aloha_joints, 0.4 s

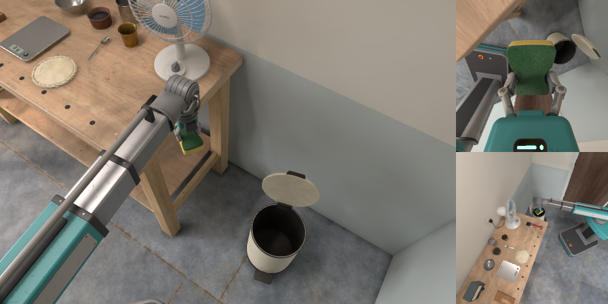R joints 39 105 123 0 -90 -53, 600 -445 950, 0 0 -100, 24 -97 0, 49. Torso joints 645. Camera 25 -440 1769, 51 -11 -85, -20 -98 1
[0.681, 0.105, 0.123, 0.002, -1.574, -0.926, 0.70, 0.645]

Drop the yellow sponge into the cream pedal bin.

[0.829, 0.122, 0.140, -0.003, -1.573, -0.843, 0.68, 0.645]
